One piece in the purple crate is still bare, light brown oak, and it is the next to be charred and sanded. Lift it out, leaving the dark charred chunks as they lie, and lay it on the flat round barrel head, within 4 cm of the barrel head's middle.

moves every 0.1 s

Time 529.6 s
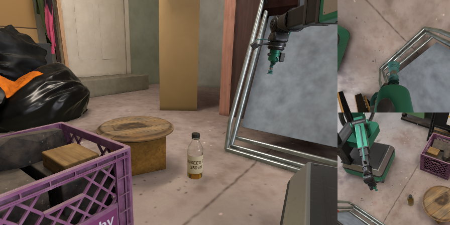C514 R607523502489599506472491596040e613473475

hold
R497500499501500500500
R491500498503500500500
R481500495506500499500
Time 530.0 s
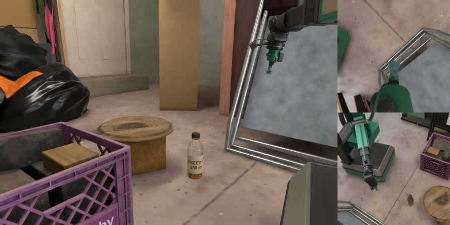C514 R605523502489599508472489596040e612473473

R470500491510501499500
R459500487513501500500
R451500484515501501500
R446500482516500503500
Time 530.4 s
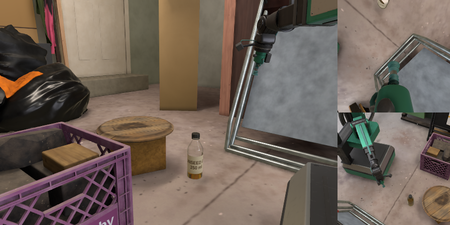C514 R589523497490596525473474593040e599474461

R446500480514500504500
R447500478512500505500
R447500477510500506500
R449500477507499506500
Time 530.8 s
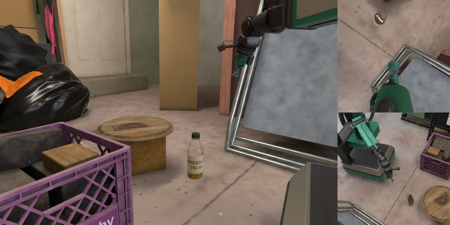C514 R565523487483589542476454586040e583477445

R448501476504499506500
R448501474501499506500
R449501473499498506500
R449501473498498506500
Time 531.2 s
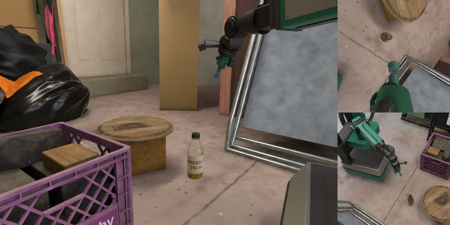C514 R543523476475587543478451585040e569478435

R449502472498498505500
R451502472497499505500
R450502471497498505500
R452502471497498505500
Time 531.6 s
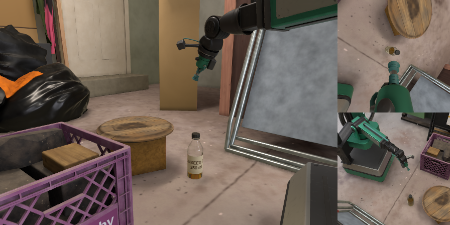C514 R523524465469586540480453586040e555479427

R452502470497498504500
R452503469496499504500
R452503469496499504500
R453504469496498505500
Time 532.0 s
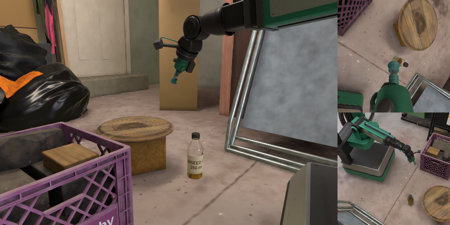C514 R503525452463586535481456588040e540480419

R452504468496498505500
R453505467496498504500
R453505466496498504500
R454506466496498504500
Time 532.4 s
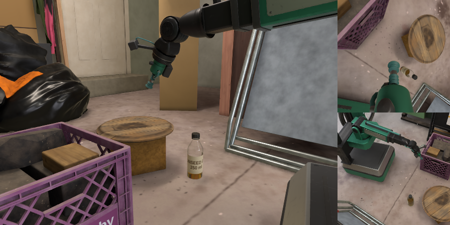C514 R486527440458586530481459589040e526482411

R454506466496499504500
R455507466496499502500
R455509465495499500500
R455510464493498497500
